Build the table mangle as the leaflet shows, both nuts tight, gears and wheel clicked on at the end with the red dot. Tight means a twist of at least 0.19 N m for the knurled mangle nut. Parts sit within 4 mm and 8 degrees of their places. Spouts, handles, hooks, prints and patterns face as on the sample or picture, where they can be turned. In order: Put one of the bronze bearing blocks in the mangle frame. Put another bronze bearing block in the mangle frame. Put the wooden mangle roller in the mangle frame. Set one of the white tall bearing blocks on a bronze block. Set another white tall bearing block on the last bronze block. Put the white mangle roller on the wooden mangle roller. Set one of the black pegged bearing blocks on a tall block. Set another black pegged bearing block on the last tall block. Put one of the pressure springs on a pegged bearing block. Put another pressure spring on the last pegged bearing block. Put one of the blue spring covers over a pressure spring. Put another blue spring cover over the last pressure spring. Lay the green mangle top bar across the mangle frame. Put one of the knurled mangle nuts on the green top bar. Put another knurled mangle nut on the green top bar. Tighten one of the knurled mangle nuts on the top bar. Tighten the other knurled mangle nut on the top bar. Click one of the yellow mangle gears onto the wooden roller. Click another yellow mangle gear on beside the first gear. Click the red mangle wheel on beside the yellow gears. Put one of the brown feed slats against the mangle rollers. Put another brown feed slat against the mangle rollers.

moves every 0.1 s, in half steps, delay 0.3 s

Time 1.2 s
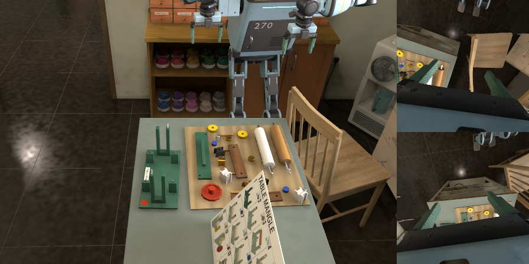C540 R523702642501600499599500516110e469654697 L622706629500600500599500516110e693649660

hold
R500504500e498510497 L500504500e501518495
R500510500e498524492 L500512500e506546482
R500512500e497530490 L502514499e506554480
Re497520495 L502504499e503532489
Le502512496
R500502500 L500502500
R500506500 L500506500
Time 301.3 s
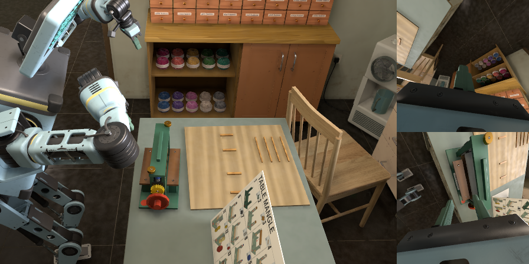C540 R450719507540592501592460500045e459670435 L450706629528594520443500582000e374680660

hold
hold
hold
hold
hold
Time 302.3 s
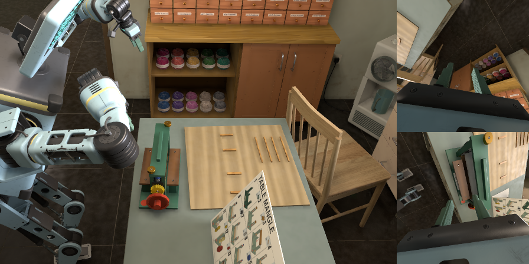C540 R450719507539592501592461500045e459670435 L450706629528594520443500582045e374680660

done
